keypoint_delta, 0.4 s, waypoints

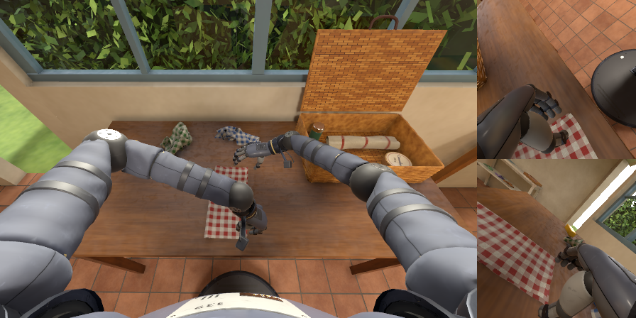R 32 638 465, -37 93 1, -93 -37 1, 80, tips 15 -1 124, 21 94 126, 4 94 126, -12 95 122, -28 96 106. L 24 632 190, -38 93 1, -93 -38 0, 30, tips 15 -25 124, 21 -70 125, 4 -70 125, -13 -70 122, -28 -72 109. Base. Head 0 52. Camera 692, 0 79 62, 100 0 0

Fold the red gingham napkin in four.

R498418470538498479537524558t500500500i500501500m500500500r500500500l500500500 L394381508553526484548503503t500500500i500500500m501500501r500500500l499501501 B500500500
